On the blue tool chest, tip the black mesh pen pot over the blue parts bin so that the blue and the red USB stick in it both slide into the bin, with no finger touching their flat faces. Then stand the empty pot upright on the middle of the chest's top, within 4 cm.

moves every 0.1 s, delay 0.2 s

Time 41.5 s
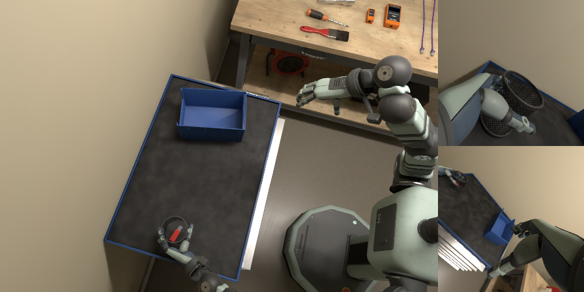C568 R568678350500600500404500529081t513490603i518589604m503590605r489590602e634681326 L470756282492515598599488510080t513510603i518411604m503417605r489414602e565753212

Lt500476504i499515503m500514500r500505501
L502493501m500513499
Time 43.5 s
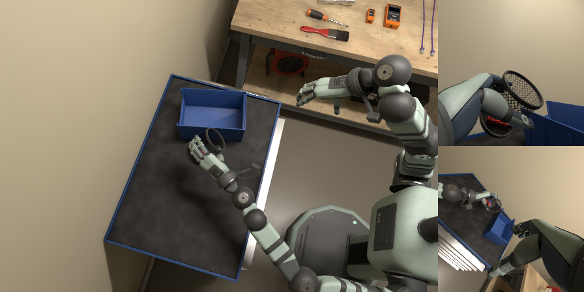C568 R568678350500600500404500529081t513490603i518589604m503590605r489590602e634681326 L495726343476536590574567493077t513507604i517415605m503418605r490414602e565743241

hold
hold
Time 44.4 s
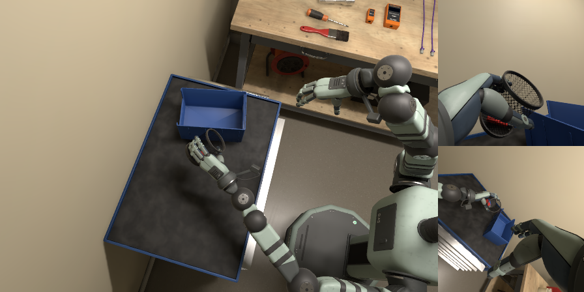C568 R568678350500600500404500529081t513490603i518589604m503590605r489590602e634681326 L495726343476536590574567493078t513507604i517415605m503418605r490414602e565743241

L515492531495498513500
L522490546492497519500
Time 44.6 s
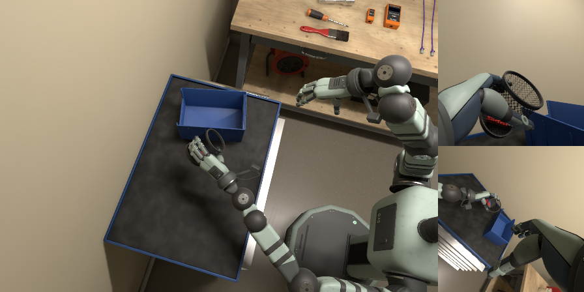C568 R568678350500600500404500529081t513490603i518589604m503590605r489590602e634681326 L495726343476536590574567493078t512508604i517416605m503418606r489414602e565743241

L524490551490496524500
L523492548488496526500
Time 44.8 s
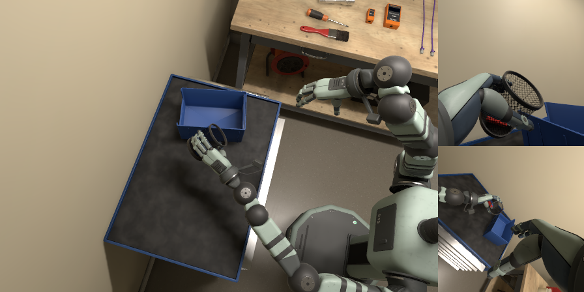C568 R568678350500600500404500529081t513490603i518589604m503590605r489590602e634681326 L498725349472536589568573491078t512508604i518416605m503418605r489414602e566742246

L520494538487495525500
L514495522486493524500
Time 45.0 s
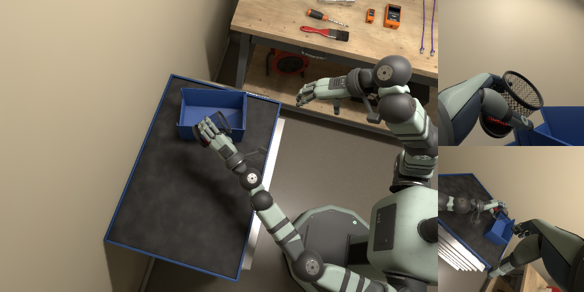C568 R568678350500600500404500529081t513490603i518589604m503590605r489590602e634681326 L502723360463537585555583487078t512508604i518416605m503418605r489414602e570739257

L510497510484493523500t500475503i500509502m501513500
L507498503483493522500
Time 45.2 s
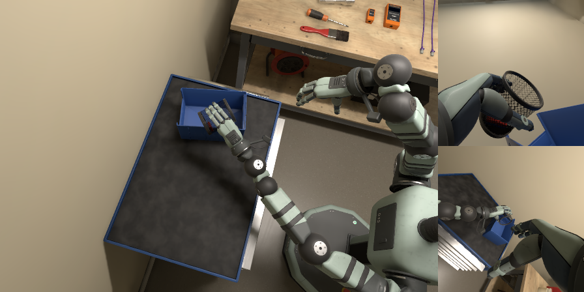C568 R568678351500600500404500529081t513490603i518589604m503590605r489590602e635681326 L506722369453538580539590480078t512508604i518416605m503418605r489414602e576738267

L507500502483493521500
L507501502484493520500
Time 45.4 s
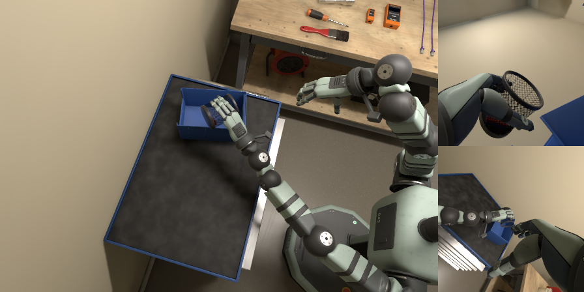C568 R568678351500600500404500529081t513490603i518589604m503590605r489590602e634681326 L507722372443538573524593471078t512508604i518416605m503418606r489414602e579737270

L506501502485493519500e504500505
L506502502487494517500
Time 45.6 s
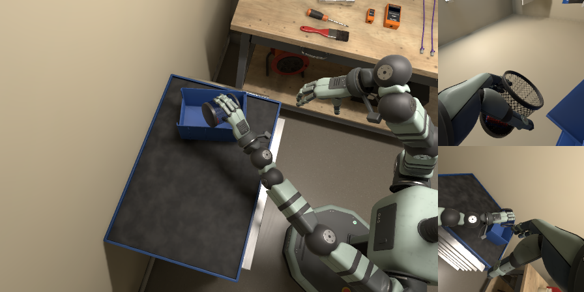C568 R568678350500600500404500529081t513490603i518589604m503590605r489590602e634681326 L508722372433537565511591460078t513507604i518415605m504418606r489414602e579735271

L506503502488495515500
L505502501490496513500
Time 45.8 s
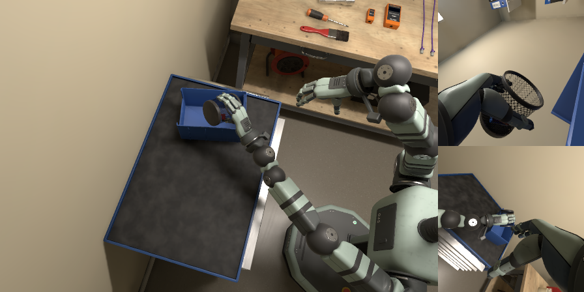C568 R568678350500600500404500529081t513490603i518589604m503590605r489590602e634681326 L509722373425533557501587450078t513507604i518415605m504418606r489414602e580734272

L504501500492497510500
L503500499495498506500
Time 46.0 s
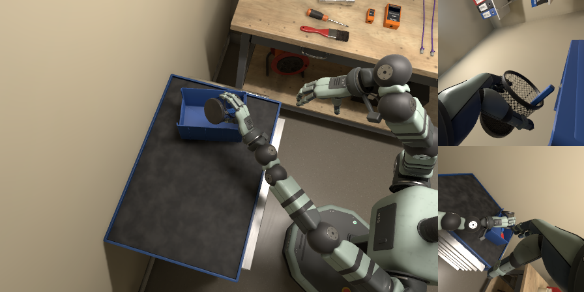C568 R568678351500600500404500528081t513490603i518589604m503590605r489590602e634682326 L509723374419529551493581442078t513507604i518415605m504418606r489414602e581734272

hold
hold
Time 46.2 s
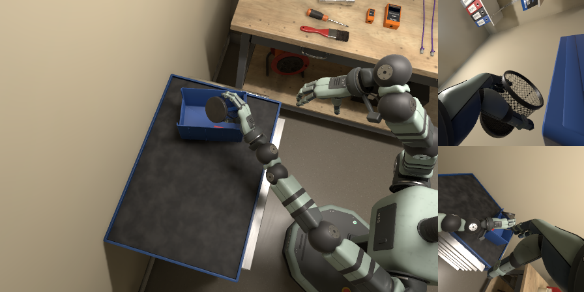C568 R568678351500600500404500529081t513490603i518589604m503590605r489590602e634682326 L510723374416526547488577437078t513507604i518415605m504418606r489414602e581733273

hold
hold
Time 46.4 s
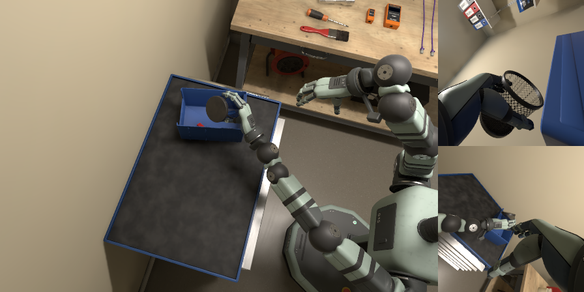C568 R568678351500600500404500529081t513490603i518589604m503590605r489590602e634682326 L510723374415525546487575436078t513507604i518415605m504418606r489414602e582733273

L502499496
hold
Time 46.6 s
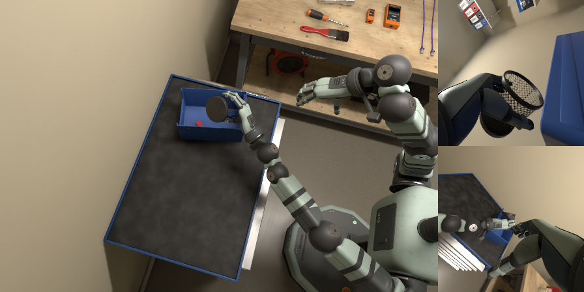C568 R568678351500600500404500529081t513490603i518589604m503590605r489590602e634682326 L510723374415525546487576436078t513507604i518415605m504418606r489414602e582733273

hold
hold
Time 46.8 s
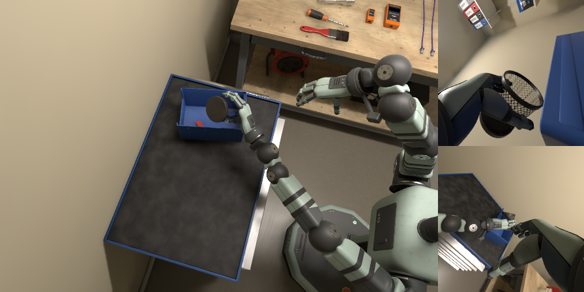C568 R568678351500600500404500529081t513490603i518589604m503590605r489590602e634682326 L510723374415525546487576436078t513507604i518415605m504418606r489414602e581733273

hold
L500497496505502495500
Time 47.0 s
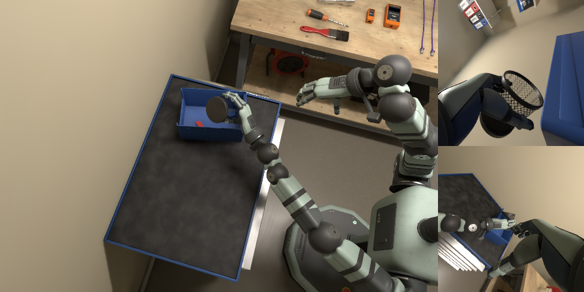C568 R568678350500600500404500529081t513490603i518589604m503590605r489590602e634682326 L510723374415525546487576436078t513507604i518415605m504418606r489414602e581732272

L499496495509504489500
L497496494513505483500
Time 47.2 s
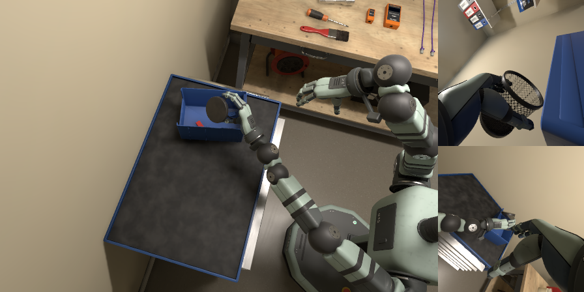C568 R568678351500600500404500529081t513490603i518589604m503590605r489590602e634682326 L510723374415525547488576436078t513507604i518415605m504418606r489414602e581732272

L497496494516506480500
L496496493517507479500
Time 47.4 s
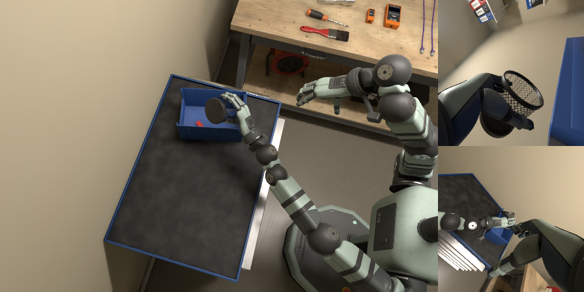C568 R568678351500600500404500529081t513490603i518589604m503590605r489590602e634682326 L509723373420530552494582443078t513507604i518415605m504418606r489414602e580733271

L496495493517508479500
L497496493517508479500
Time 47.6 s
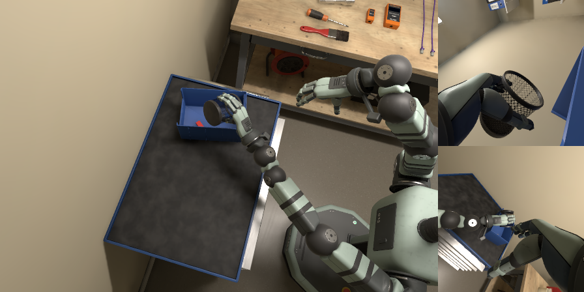C568 R568678350500600500404500529081t513490603i518589604m503590605r489590602e634682326 L509722373427535559505589454078t513507604i518415605m504418606r489414602e580734271

L498497493517507478500
L496497492517507478500t500476503i499508502m500514500
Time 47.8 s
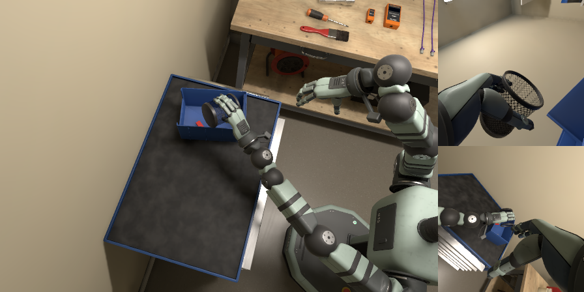C568 R568678351500600500404500529081t513490603i518589604m503590605r489590602e634682326 L508721372437537568517592465078t513507604i518415605m504418606r489414602e579735270

L495496490516506478500
L493497486514505477500
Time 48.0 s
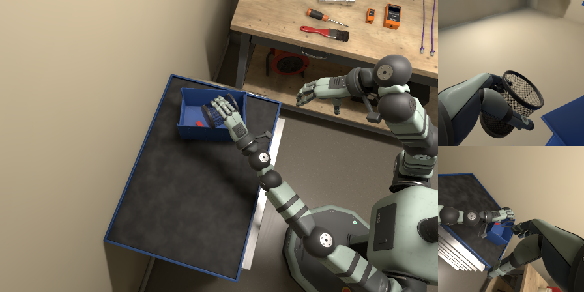C568 R568678350500600500404500529081t513490603i518589604m503590605r489590602e634682326 L507721371447538576531592475078t513507604i518415605m504418606r489414602e578737269

L491496481512505475500
L489496477511504474500
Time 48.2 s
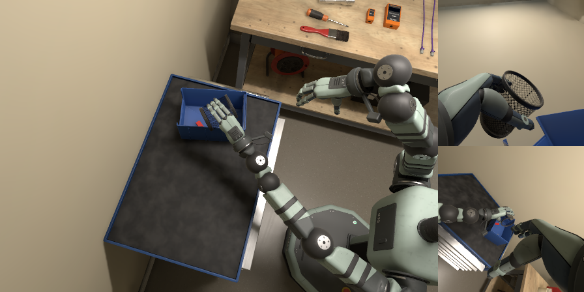C568 R568678351500600500404500529081t513490603i518589604m503590605r489590602e634682326 L506721369457537582545588484078t513507604i517414605m503418606r489414603e577738269

L488496475510503474500
L488498474509502474500e491501485
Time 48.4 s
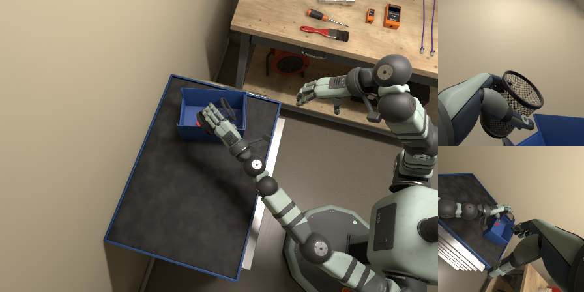C568 R568678351500600500404500529081t513490603i518589604m503590605r489590602e634682326 L504720367465537586557582488078t513507604i517414605m503418606r489414603e575737265

L488500474509501473500
L487505475509499473500
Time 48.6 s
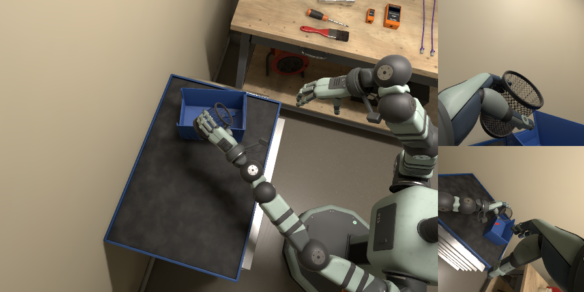C568 R568678350500600500404500529081t513490603i518589604m503590605r489590602e634682326 L502720362474536590571570493079t513507604i517414605m503418606r489414603e573737261

L487509475509498474500
L487518475509497474500
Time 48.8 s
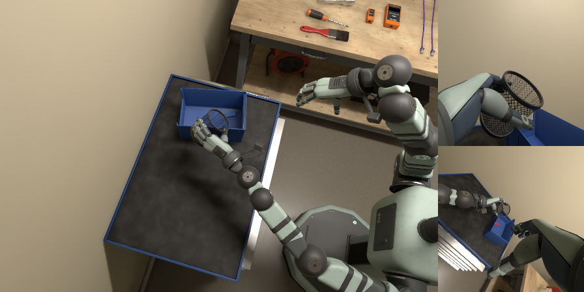C568 R568678350500600500404500529081t513490603i518589604m503590605r489590602e634682326 L498720355483533593587550498079t513507604i517414605m503418606r489414603e571737257

L488526475509497474500
L489536477510496475500t498476503i501509502
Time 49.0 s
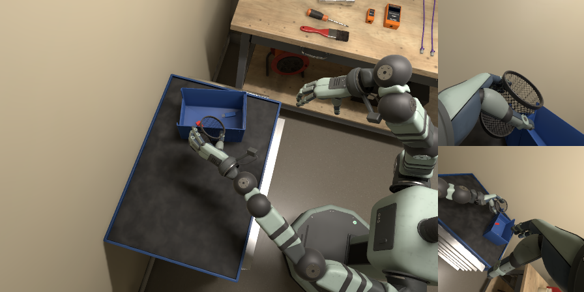C568 R568678350500600500404500529081t513490603i518589604m503590605r489590602e634682326 L495722350488530595595532502079t513507604i517414605m503418606r489414603e570738254

L490543480510495478500
L493546486508496483500
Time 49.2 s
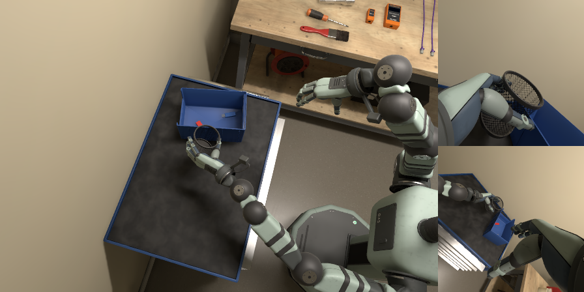C568 R568678350500600500404500529081t513490603i518589604m503590605r489590602e634682326 L492729345491525596599513506079t513507604i517414605m503418606r489414603e568740251

L497544492506498489500
L500537496504499494500
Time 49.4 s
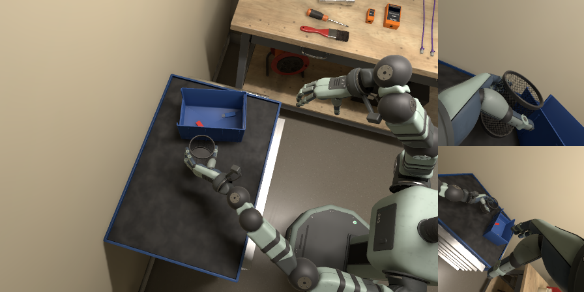C568 R568678350500600500404500529081t513490603i518589604m503590605r489590602e634682326 L490739341490519598599497510078t512508604i518415605m503418606r489414603e566746248

L502528499
L502518499
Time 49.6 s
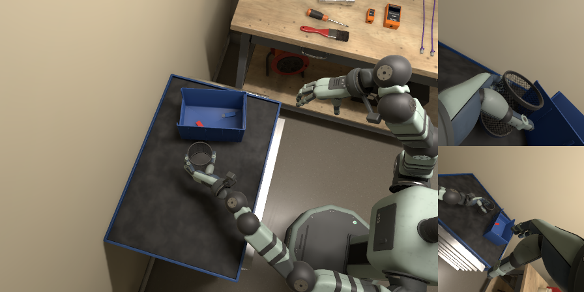C568 R568678350500600500404500529081t513490603i518589604m503590605r489590602e634682326 L489748340491516598599489511078t512508604i518415605m503418606r489414603e566752246

L502512499
L502506500
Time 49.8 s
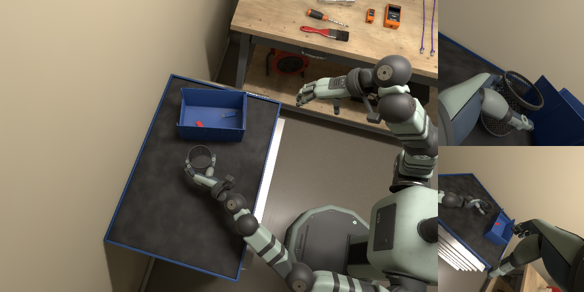C568 R568678350500600500404500529081t513490603i518589604m503590605r489590602e634681326 L489753340490515598599488511078t512508604i518415605m503418606r489414603e566757245

L502501500
hold
